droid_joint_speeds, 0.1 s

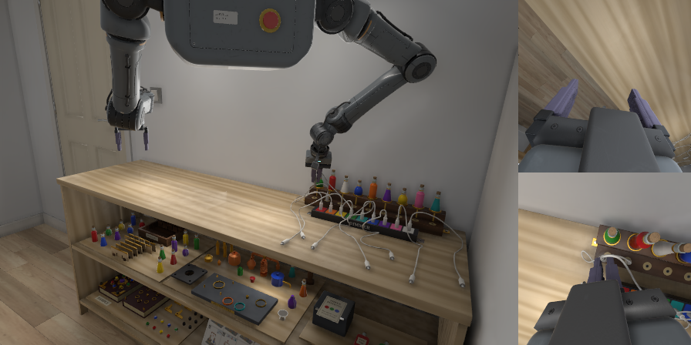R joints 19 74 -77 116 -12 -50 113, 317 -370 118, 39 -13 -91, -34 -94 -1, 10. L joints 26 10 -7 74 54 -105 -51, 544 347 206, 0 0 -100, 0 -100 0, 94. Torso joints 786. Base. Camera -800 120 479, 94 -22 -28, -21 -98 3

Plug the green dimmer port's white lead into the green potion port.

[-0.30, -0.53, -0.57, -0.53, 2.25, 0.00, -1.51, 0.99, 0.00, 0.01, 0.00, 0.00, 0.00, 0.00, 0.00, 0.00, 0.000, 0.000, 0.000, 0.00]
